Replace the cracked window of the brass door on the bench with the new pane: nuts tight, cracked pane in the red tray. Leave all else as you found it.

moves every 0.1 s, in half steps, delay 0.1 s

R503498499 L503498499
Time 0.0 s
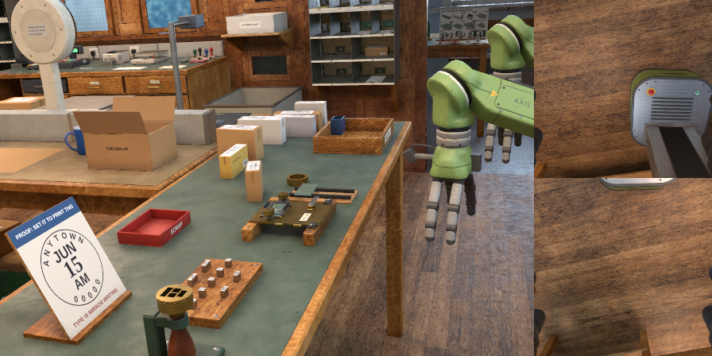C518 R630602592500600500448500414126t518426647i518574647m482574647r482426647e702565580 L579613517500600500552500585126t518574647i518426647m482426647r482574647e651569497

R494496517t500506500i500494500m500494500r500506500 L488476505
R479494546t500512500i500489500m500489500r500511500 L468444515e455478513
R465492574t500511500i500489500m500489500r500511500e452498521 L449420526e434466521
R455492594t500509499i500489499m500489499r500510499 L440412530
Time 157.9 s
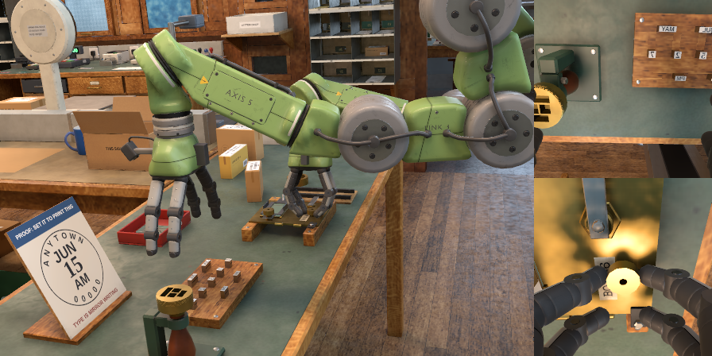C518 R515621566493597479594500467021t518482647i518519647m482520646r482482647e591571552 L462589470500600500534500594126t518574647i518426647m482426647r482574647e534554461

R503492499t500506498i500493498m500494499r500506498
R503482499t500514494i500482492m500485493r500516493
R503470499t500518492i500475488m500479490r500522489
R502462501501494503500t500515494i500479491m500487494r500514494
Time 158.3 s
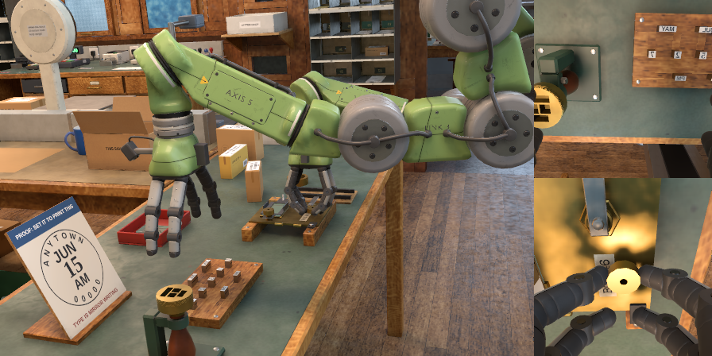C518 R516619566493597479594500467018t519484646i518518646m482509643r482493643e591570552 L462589470500600500534500594126t518574647i518426647m482426647r482574647e534554461

R498462508502468501500t500514495i500481493m500494498r500506498e478490509
R495468520500436500500t500512495i500483494m500496499r500504499
R486482538498410499500t500511496i500484495m500497500r500503499e437474527
R480494553500394500500t500509497i500486496m500499500r500501500
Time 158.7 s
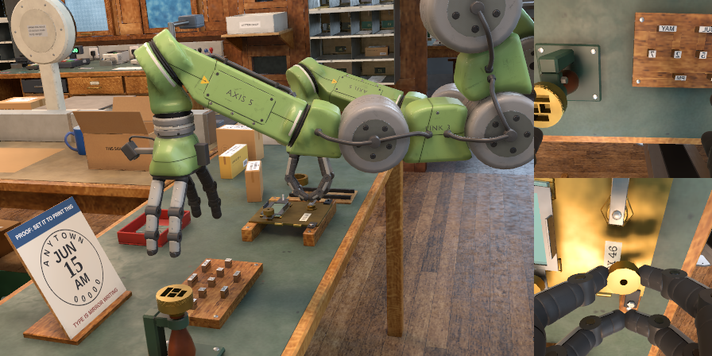C518 R515613568497598478599501489018t519484647i518518646m482507642r482495642e587567554 L462589470500600500534500594126t518574647i518426647m482426647r482574647e534554461

R474504561500388500500t500508497i500488496m500501500r500499500e426464532
R474508565500386500500t500506498i500490497m500503501r500497501
R473510567502386501500i500492498m500505502r500496502e435472528
R474508565502388501500t500505499i500493498m500505502r500495502
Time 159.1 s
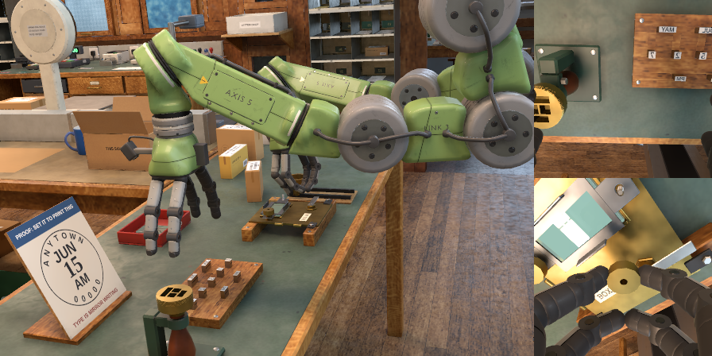C518 R509613582516597483571500570019t519484647i518518647m482509643r482493643e569558563 L462589470500600500534500594126t518574647i518426647m482426647r482574647e534554461

R479504552502400501500t500504499i500494498
R486502538501416503500i500494498m500503501r500497501
R496500518501450503500t500504499i500495499m500503501r500497501
Rt500503499i500496499
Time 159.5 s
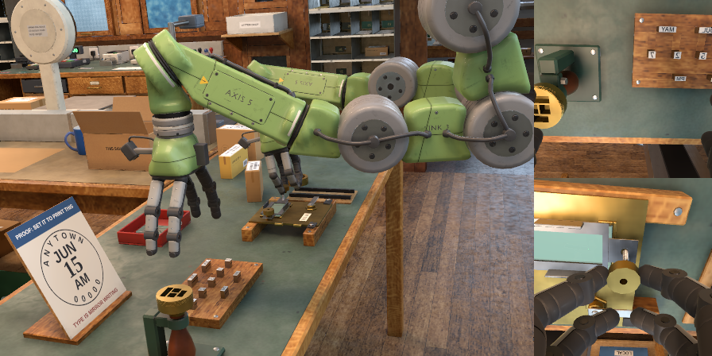C518 R506614592522597496517500599019t519483647i518519647m482513645r482489645e563554565 L462589470500600500534500594126t518574647i518426647m482426647r482574647e534554461

R503500499
Rm500502500r500498500
R500500500500500500500m500501500
R500504500499500497500i500495498r500499500
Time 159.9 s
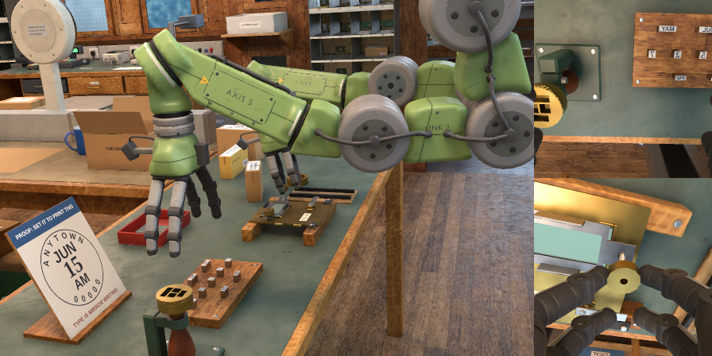C518 R505614593522598498509500600020t519483647i518519647m482516646r482486646e563554565 L462589470500600500534500594126t518574647i518426647m482426647r482574647e534554461

R501508498499500493500t500505498i500493497m500497499r500503499
R501512498t500506498i500491497m500496499r500505499
R501514498t500507497i500490496m500495498r500506498
R503512499500500504500t500508497i500489496m500495498
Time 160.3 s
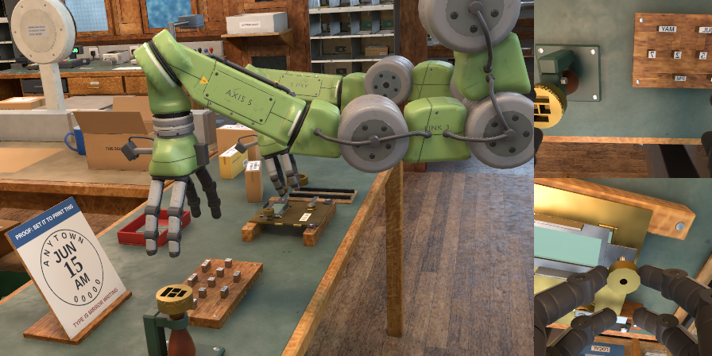C518 R505617593525597497509500600019t519483647i518518647m482514645r482489645e561554565 L462589470500600500534500594126t518574647i518426647m482426647r482574647e534554461

R503508499501508507500t500507497i500490497m500498499
R503506495502550505500t500506498i500491497r500500501
R498502490501594503500
R495500488500618500500
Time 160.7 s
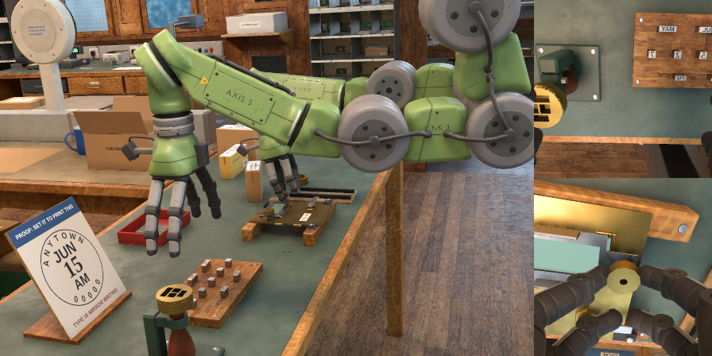C518 R505619592522597495523500597019t518483647i518518647m482511644r482491644e562557565 L462589470500600500534500594126t518574647i518426647m482426647r482574647e534554461

R491500491500622500500i500492498m500501501r500499500
R490498493500622500500t500505498i500493498m500502501
R489498495500622500500m500503501r500498500
R487500498500622500500t500504499i500494498
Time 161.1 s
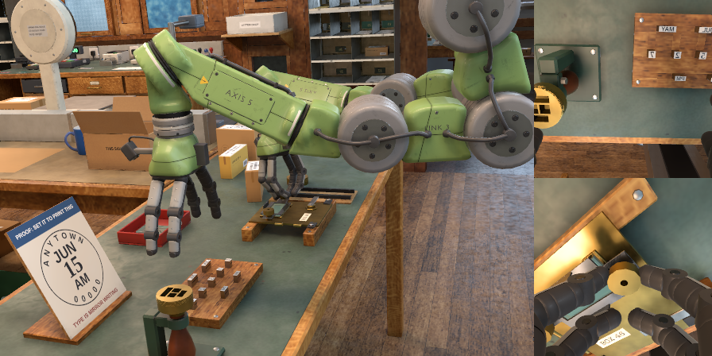C518 R502619590508597479594500535019t518484647i518519647m482512644r482490645e566567567 L462589470500600500534500594126t518574647i518426647m482426647r482574647e534554461

R488500501500622500500
R489500504500622500500t500505498i500491497m500499500r500501500
R490500506500622500500t500506498i500490497m500498500
R491500509502624501500
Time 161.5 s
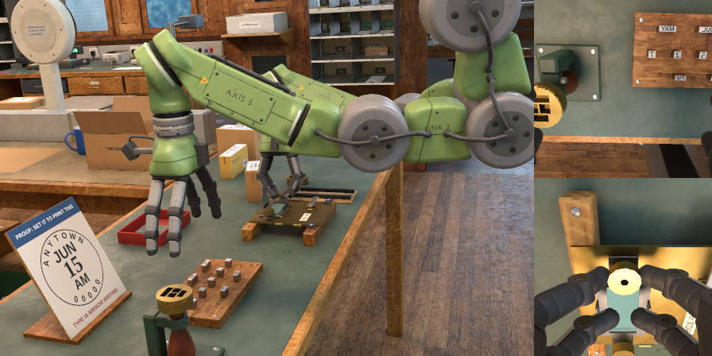C518 R499619590489597481586500450019t518484647i518519647m482513645r482489645e572578565 L462589470500600500534500594126t518574647i518426647m482426647r482574647e534554461

R492498512502624501500i500491497
R496498512499622502500t501504499i500492498m500501500
R498498513499622502500i500493498m500502500r500498500
R502500514500622500500t500503499i499494499m500503501r500497501
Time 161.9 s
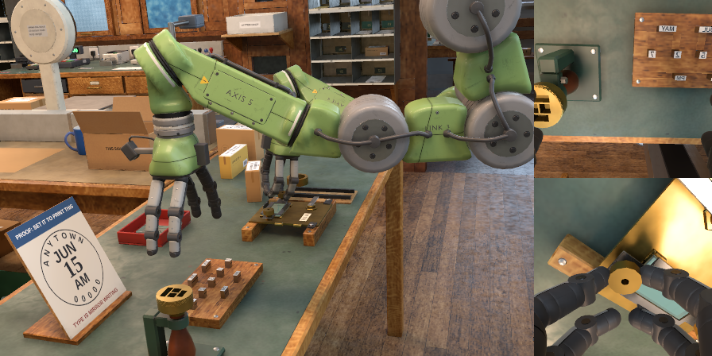C518 R497619593478597497515500401019t518484647i518519647m482512645r482490645e576584561 L462589470500600500534500594126t518574647i518426647m482426647r482574647e534554461

R504500513500622500500t500503499i499495499m500503501r500497501
R507500513500622500500
R511500510500624500500
R513500509500624500500i499494498
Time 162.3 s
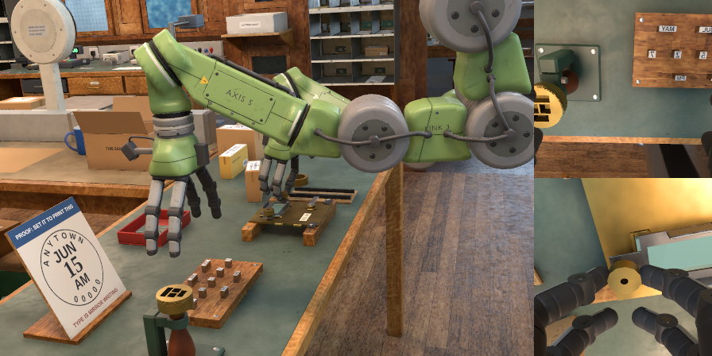C518 R498619596482597513442500419020t518484647i518519647m482515646r482487646e576586560 L462589470500600500534500594126t518574647i518426647m482426647r482574647e534554461

R513498504500622500500m500499500
R515500501500622500500i499493498r500501500
R516500499500622500500t500505498i499493498r500501499
R513498496499622502500
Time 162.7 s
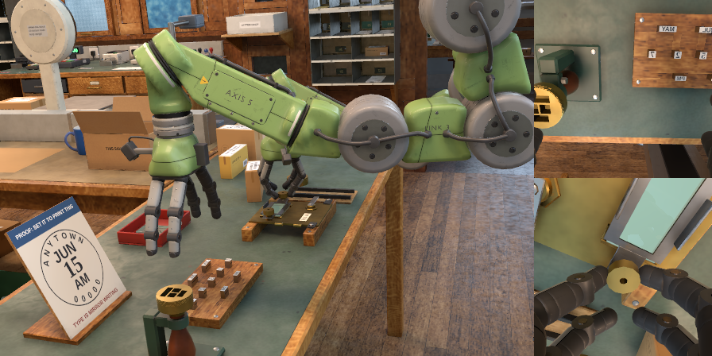C518 R502619597501597522400500506019t518483647i518519647m482514646r482488646e568584560 L462589470500600500534500594126t518574647i518426647m482426647r482574647e534554461

R513498493499622502500
R512500490500622500500t500506498i499493498m500499499r500501500
R510498489500614500500t500507497i499491497m500497498r500503499
R506498492500572500500t500508497i499491497m500496498r500504499
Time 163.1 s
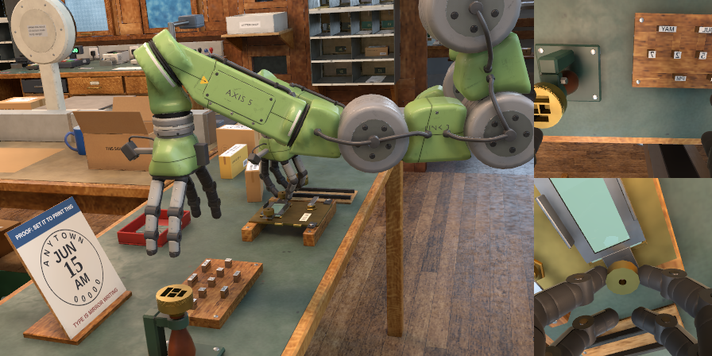C518 R504619596516598515433500575019t518483647i518518647m482514645r482488645e564579562 L462589470500600500534500594126t518574647i518426647m482426647r482574647e534554461

R502498496500528500500t500508497i499490497
Rt500509497i499488496m500496499r500504499
Ri499489496r500502499
Rt501507498i499492498m500499500
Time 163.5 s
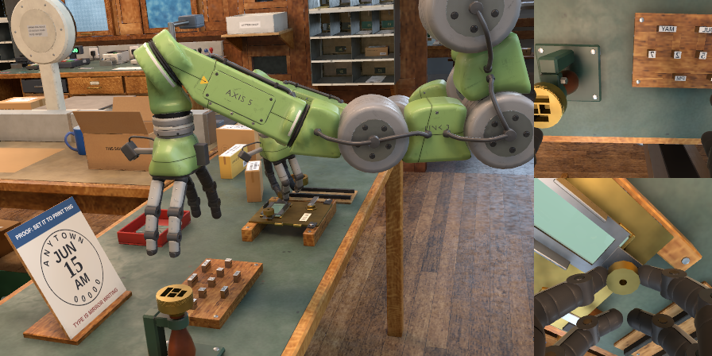C518 R505619595521597509461500592019t518483647i518518647m482509643r482493643e563574563 L462589470500600500534500594126t518574647i518426647m482426647r482574647e534554461

R502498501500496500500t500502499i500497499m500501500r500499500
R501496503500486500500t500499500i500501500m500502501r500498501
R499496506500446500500t500499500i500501500m500503501r500497501
R496498509500404500500t500498500i500502500m500504501r500496501
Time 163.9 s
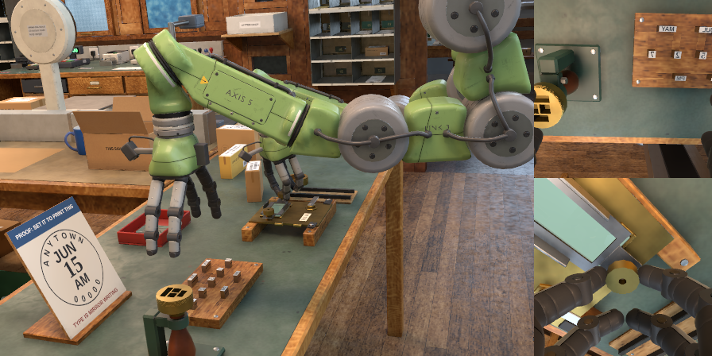C518 R504619596519597512445500584022t518481647i518519647m482510644r482492644e564575562 L462589470500600500534500594126t518574647i518426647m482426647r482574647e534554461

R493498510500384500500t500498499i500503500m500504500r500496500
R492500507499380502500t500496499i500504500m500504500r500495500
R489500504499378502500i500503500
R488500501500378500500t500499500i500501500m500504501r500494501
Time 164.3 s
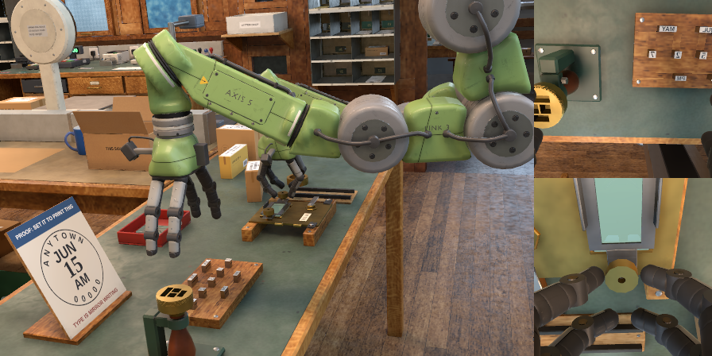C518 R502619597503598522401500512029t518477647i518522647m482515644r482487644e570579560 L462589470500600500534500594126t518574647i518426647m482426647r482574647e534554461

R487498498500380500500m500505502r500493502
R489498495500380500500m500505502r500494502
R490498493500378500500m500504502r500495502
R492500489500378500500m500503501r500497501
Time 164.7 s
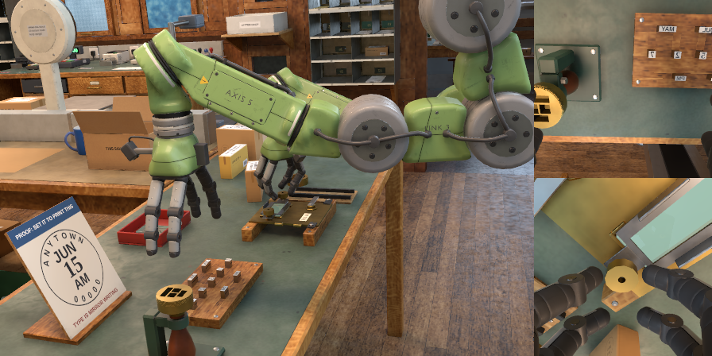C518 R498618596485598516428500431029t518478647i518523647m482520646r482480646e576580559 L462589470500600500534500594126t518574647i518426647m482426647r482574647e534554461

R496500487500380500500
R498498486499380502500
R502500487499378502500
R503500486500378500500
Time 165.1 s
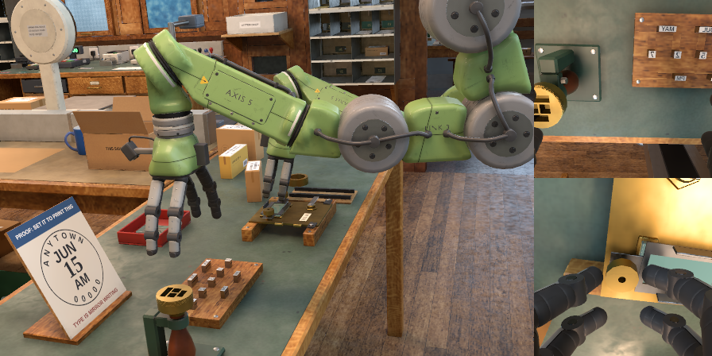C518 R497619593478597498507499400029t518478647i518523647m482521647r482479647e577578560 L462589470500600500534500594126t518574647i518426647m482426647r482574647e534554461

R506498487502378501500
R511498487500378500500
R513498488500378500500
R513498493500378500500
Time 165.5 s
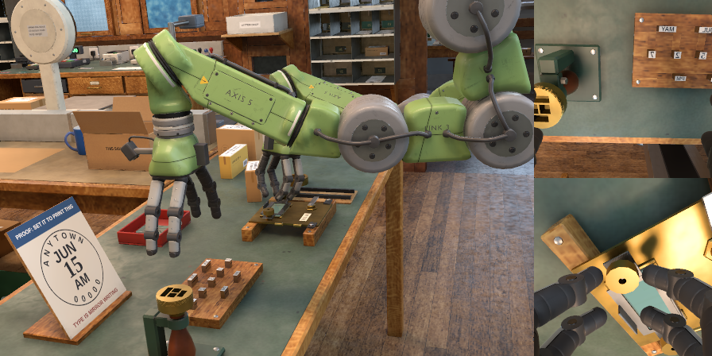C518 R499619590486598483575500434029t518478647i518523647m482522647r482479647e574574563 L462589470500600500534500594126t518574647i518426647m482426647r482574647e534554461

R515498496500378500500
R517498497500378500500
R516498499500378500500
R514498503499378502500
